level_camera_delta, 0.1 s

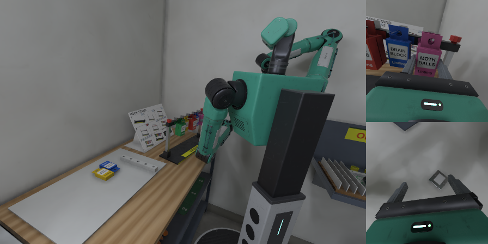R 615 57 1165, 69 58 44, -67 74 8, 110. L 201 399 1317, -83 0 56, 56 0 83, 55. Base. Camera 608, 3 31 95, 100 -9 0

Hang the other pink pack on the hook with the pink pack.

R500500500500500500500 L500500500500500500515 B500500500
